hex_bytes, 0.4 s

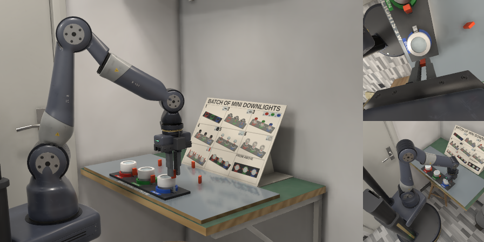R -34 363 1278, 0 100 0, 80 0 60, 14. Base. Camera 453, 0 16 99, 100 3 0

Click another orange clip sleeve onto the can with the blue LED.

80080E8B5800800800FF4800800800
